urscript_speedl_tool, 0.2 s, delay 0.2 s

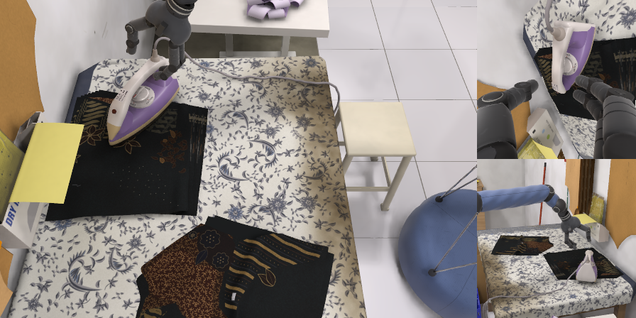R -236 731 776, -54 84 -1, 77 49 -41, 67, tips 0 -46 177, 15 44 178, -15 44 178. Camera 945, 0 84 54, 100 0 0

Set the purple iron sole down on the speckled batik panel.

speedl(in_tool([0.004, -0.007, 0.014, 0.00, 0.00, 0.00]), a=5)
rq_move(142)
set_thumb([0.000, 0.000, 0.000])
set_index([0.000, 0.000, 0.000])
set_middle([0.000, 0.000, 0.000])
